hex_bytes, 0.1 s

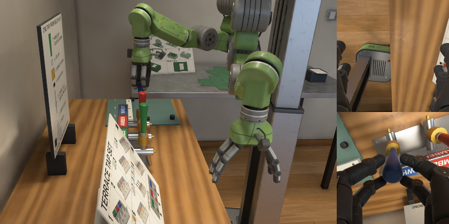R -87 400 1201, 0 100 0, -17 0 -99, 19, tips 18 -18 147, 18 18 147, -18 18 147, -18 -18 146. L 204 440 673, 0 100 0, -100 0 -7, 126, tips 18 74 147, 18 -74 147, -18 -74 147, -18 74 147. Base. Camera 648, 2 39 92, 100 -4 0

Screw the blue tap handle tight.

8008008008017FF57AD8C800800800800800800800800800800800800800800800800800800000800800800800800800800800800800800800800800800
